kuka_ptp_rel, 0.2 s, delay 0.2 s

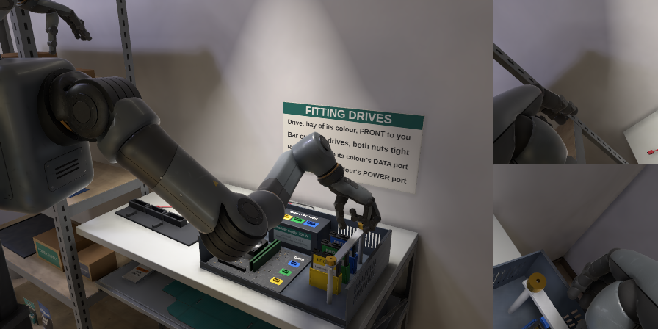R joints -6 48 5 96 11 -88 84, 439 -619 151, 0 -1 -100, 9 -100 1, 38, tips 17 20 124, 26 74 125, 6 74 125, -13 40 66. L joints 55 70 -6 136 72 -101 50, 485 187 591, 26 0 -97, -95 20 -25, 96, tips 17 13 122, 29 -106 123, 6 -107 125, -18 -107 121. Torso joints 743. Base. Camera -484 -655 636, 89 30 -34, 31 -95 -3

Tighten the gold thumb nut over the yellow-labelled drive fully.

R: PTP_REL {A1 -8.24, A2 0.64, A3 3.28, A4 5.90, A5 2.43, A6 6.23, A7 -5.51}
L: PTP_REL {A1 0.10, A2 0.03, A3 0.16, A4 0.00, A5 0.18, A6 -0.13, A7 0.01}
SET_torso({t1 -0.8})
SET_base({forward 0.0, left 0.0, turn_left 0.05})
